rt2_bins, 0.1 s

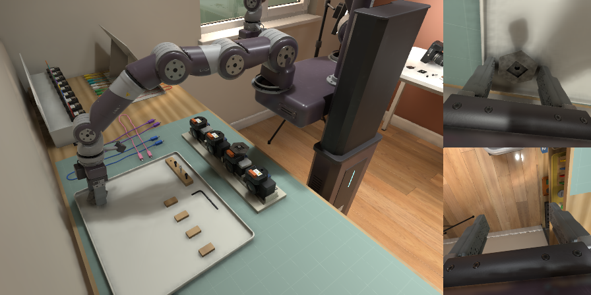R 348 45 221, 0 0 -100, 0 100 0, 94. L 157 775 25, -1 15 -99, -100 -4 0, 67. Base. Camera -533 795 657, 65 -45 -62, -57 -82 0

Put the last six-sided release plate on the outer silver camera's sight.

0 128 128 128 128 128 128 0 128 128 128 128 128 128 73 128 128 128
